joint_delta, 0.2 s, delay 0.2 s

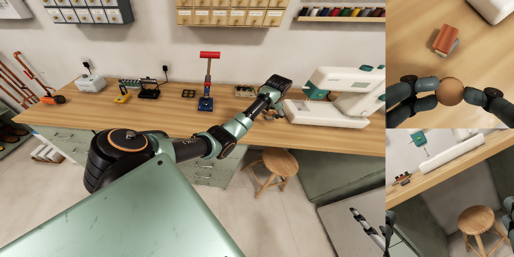R joints 5 27 88 100 -40 38, 626 -261 925, 78 61 -15, 52 -77 -38, 126, tips 0 -75 146, 12 74 147, -12 74 147. L joints 55 -2 63 -3 -89 93, 760 227 1010, 49 3 -87, 5 -100 0, 26, tips 0 23 130, 12 -19 131, -12 -21 130. Torso joints 701. Camera 104 62 1462, 42 54 -73, 79 -62 0

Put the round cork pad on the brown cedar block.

L502519447530638353486t500497499i500504499m500502499
